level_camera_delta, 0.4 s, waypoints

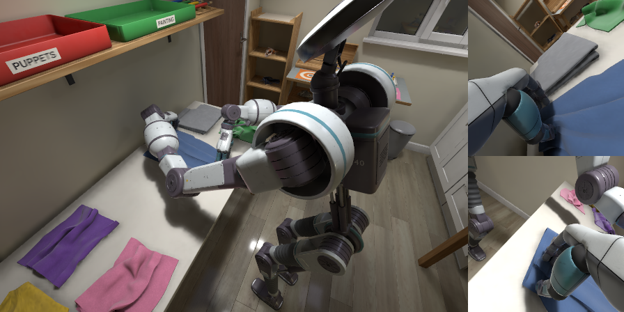R -16 817 845, 1 100 1, -38 2 -93, 45, tips 21 26 153, 30 91 155, 6 91 154. L -349 811 1088, -12 97 22, -37 16 -91, 45, tips 21 -25 153, 30 -91 154, 6 -91 154. Base. Camera 1649, 3 68 73, 100 -4 0

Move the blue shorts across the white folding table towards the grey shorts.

R527487575507500497501t500500500i500500500 L539484565520500491499t500500500 B500500500
